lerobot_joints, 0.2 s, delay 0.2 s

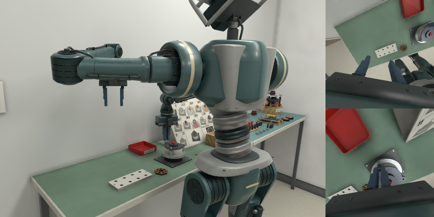R joints 75 8 -101 84 -103 76 -99, 418 26 105, -1 0 -100, -4 -100 0, 8. L joints 87 80 -75 126 97 -100 27, 341 331 325, 0 0 -100, -34 -94 0, 52. Torso joints 501. Base. Camera -599 629 503, 85 -48 -20, -49 -87 2
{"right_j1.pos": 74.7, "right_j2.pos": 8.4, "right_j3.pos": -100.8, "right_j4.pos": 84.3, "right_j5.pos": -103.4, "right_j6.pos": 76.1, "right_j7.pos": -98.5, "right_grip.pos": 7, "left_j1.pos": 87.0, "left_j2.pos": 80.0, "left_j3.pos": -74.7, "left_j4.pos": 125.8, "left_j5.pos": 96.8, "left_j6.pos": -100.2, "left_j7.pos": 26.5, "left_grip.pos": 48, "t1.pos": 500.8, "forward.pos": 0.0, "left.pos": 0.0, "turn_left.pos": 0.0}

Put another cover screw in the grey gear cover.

{"right_j1.pos": 73.5, "right_j2.pos": 7.8, "right_j3.pos": -101.6, "right_j4.pos": 82.7, "right_j5.pos": -104.3, "right_j6.pos": 74.9, "right_j7.pos": -99.1, "right_grip.pos": 0, "left_j1.pos": 87.0, "left_j2.pos": 79.9, "left_j3.pos": -74.8, "left_j4.pos": 125.7, "left_j5.pos": 96.8, "left_j6.pos": -100.2, "left_j7.pos": 26.5, "left_grip.pos": 48, "t1.pos": 500.7, "forward.pos": 0.0, "left.pos": 0.0, "turn_left.pos": 0.0}
